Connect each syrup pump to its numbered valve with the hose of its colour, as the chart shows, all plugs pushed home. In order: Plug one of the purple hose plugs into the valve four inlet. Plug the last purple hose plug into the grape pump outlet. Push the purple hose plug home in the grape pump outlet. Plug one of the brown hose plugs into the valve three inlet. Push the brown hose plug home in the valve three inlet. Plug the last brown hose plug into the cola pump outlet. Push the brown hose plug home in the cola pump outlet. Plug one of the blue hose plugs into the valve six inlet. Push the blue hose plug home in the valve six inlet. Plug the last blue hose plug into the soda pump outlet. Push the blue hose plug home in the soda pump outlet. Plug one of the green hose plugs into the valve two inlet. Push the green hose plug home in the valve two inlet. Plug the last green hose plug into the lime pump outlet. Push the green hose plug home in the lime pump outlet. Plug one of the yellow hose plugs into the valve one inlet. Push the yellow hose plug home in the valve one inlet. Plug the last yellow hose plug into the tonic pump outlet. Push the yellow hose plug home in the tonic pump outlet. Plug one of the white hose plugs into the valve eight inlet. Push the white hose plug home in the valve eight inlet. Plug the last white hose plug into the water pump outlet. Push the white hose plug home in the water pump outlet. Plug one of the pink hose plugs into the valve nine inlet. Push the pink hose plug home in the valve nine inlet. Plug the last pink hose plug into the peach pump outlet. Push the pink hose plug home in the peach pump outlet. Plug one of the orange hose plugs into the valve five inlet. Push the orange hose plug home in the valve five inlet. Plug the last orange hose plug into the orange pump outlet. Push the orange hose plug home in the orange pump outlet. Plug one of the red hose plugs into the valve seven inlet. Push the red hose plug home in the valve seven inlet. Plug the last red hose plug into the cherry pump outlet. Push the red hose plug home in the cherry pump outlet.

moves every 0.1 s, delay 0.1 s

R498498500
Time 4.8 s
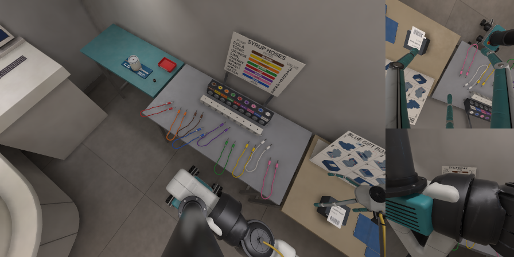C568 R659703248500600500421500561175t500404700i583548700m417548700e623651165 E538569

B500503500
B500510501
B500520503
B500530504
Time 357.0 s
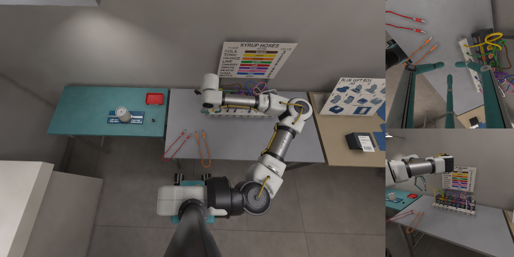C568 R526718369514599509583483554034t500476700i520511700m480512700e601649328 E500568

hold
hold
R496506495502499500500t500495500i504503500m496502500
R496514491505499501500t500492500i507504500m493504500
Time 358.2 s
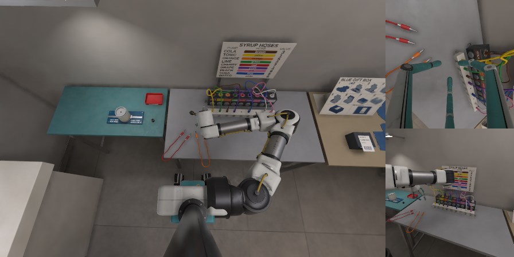C568 R517748368507588547577465553051t500468700i528516700m473516700e601672326 E500568

R490569462532490503500
R497556453529491502500e505572454
R504541449526491502500e513565443
R508525457519494502500e518549445
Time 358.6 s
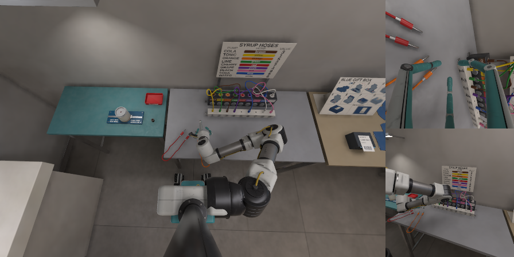C568 R513770361499567574573450546051t500468700i528516700m473516700e599696316 E500568

R509515470513496501500e517531455
R507511486e512517469
R503510495e508510480
R501507499
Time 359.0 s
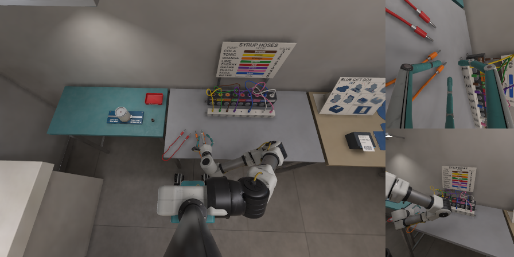C568 R515776351493553585572444541051t500468700i528516700m473516700e603710302 E500568

hold
hold
R499500499
hold
Rt500501500i499500500m501499500
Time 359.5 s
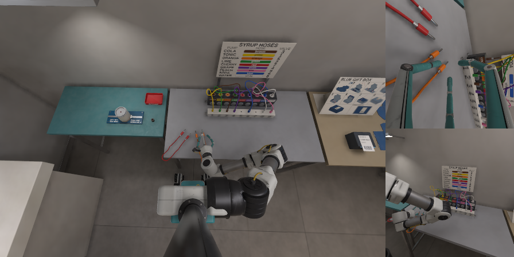C568 R515778350493552585571443541051t500468700i528516700m473516700e604712299 E500568

R500505503t500505500i495497500m505497500e504500495
R503513509t500505500e505503489
R505520512t500505500i495497500m505497500e507506484
R507522510t500505500i495497500m505497500e507508481
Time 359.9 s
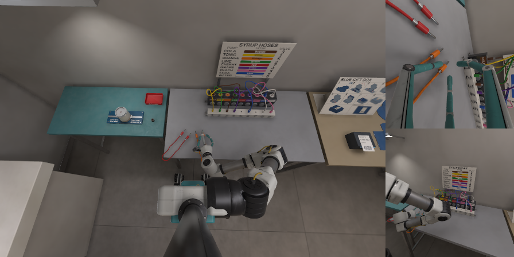C568 R516781352493552585572443541041t500473700i523513700m477513700e604712298 E500568

R505520506t500505500i495497500m505497500e506509481
R503515502t500505500i495497500m505497500e504508483
R500509500t500505500i495497500m505497500e503507486
R498506499t500505500i495497500m505497500e502506488
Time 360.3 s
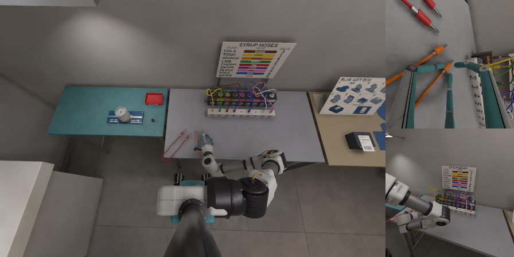C568 R518787355493552585572443541026t500481699i517510700m483510700e605716292 E500568

R498504499t500504501i495497500m505497500e501506489
R497503499t500503501i495497500m505497500e501506490
Rt500497501i495497500m500499500e501505490
R498502500i495497500e501505490
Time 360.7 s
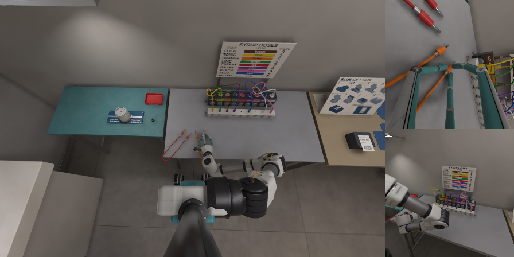C568 R517788355493552585572443541014t500488699i511506700m487509701e605718289 E500568

Ri495497500m500498499e502503491
Ri495497500
Rt500501500i496498498m506495498
Rt500507498i490494495m513491495
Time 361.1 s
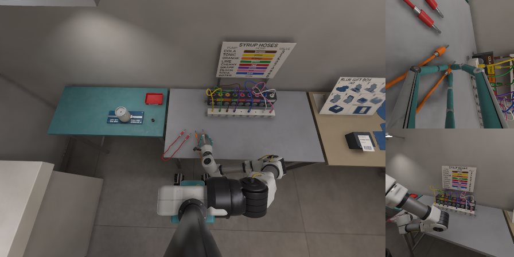C568 R517789355493552585572443541012t500488699i507504700m486509700e605720286 E500568

R499502499t500512496i483491491m519487492
Rt500512496i482490492m519486492
R499501499i482491492m517486492
R499498499t500511496
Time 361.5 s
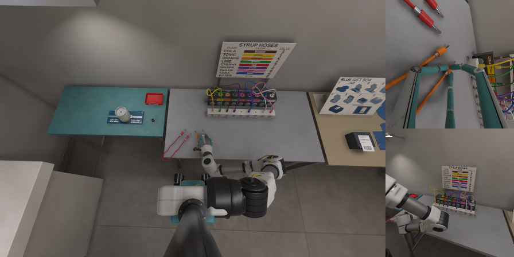C568 R517789355493552585572443541009t500490698i506503699m489509700e605720286 E500568

R498495498
R498488498
R498480499499499498500t500509497i486494494m514488494
R498472502498498494500t500507498i490496496m512490495
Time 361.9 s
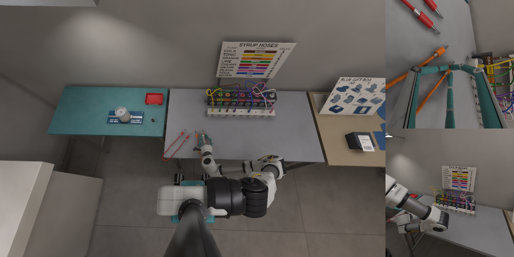C568 R516787354493552585571443541008t500490698i505502699m488509700e605720286 E500568

R499467505497496488500t500508497e505488514
R502465512495493481500m512490495e503483523
R507466520493490474500e502478530
R514471526490488469500e503473533
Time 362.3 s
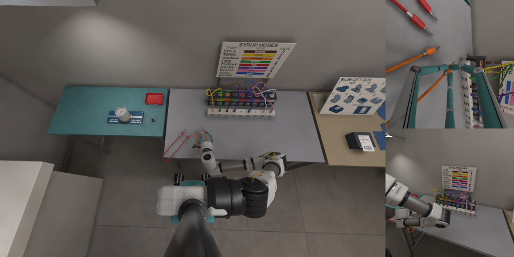C568 R518776358497558582556433549008t500489698i505502699m488508700e606715292 E500568

R519475530489486466500e504469533
R524478529487485466500e506465532
R527479526486484466500t500510496i488495495m514489494e508462529
R529479521485483467500t500509497i490496496m512490495e510461525
